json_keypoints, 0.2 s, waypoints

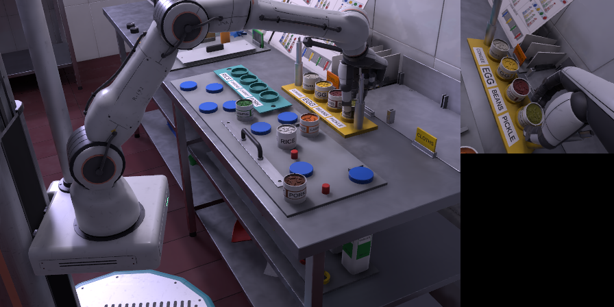R 713 324 66, 0 0 -100, 52 85 0, 56, tips 21 28 177, 34 105 178, 9 105 178, -14 59 84, -31 57 76. Camera 378 -976 722, -1 85 -53, 100 -2 -5
{"arm": {"points": [713.3, 323.8, 185.6, 693.5, 291.3, 65.6, 733.1, 356.1, 65.6], "thumb": [21.5, 27.9, 176.5], "index": [33.8, 105.3, 178.1], "middle": [9.1, 105.1, 177.5], "ring": [-14.2, 58.9, 83.7], "little": [-31.1, 57.3, 75.9]}}

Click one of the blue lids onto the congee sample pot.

{"arm": {"points": [709.3, 323.6, 222.1, 687.1, 287.0, 102.1, 731.7, 360.0, 102.1], "thumb": [21.5, 22.6, 176.5], "index": [33.8, 109.9, 178.1], "middle": [9.1, 110.1, 177.5], "ring": [-14.2, 57.0, 91.5], "little": [-30.0, 56.1, 81.3]}}
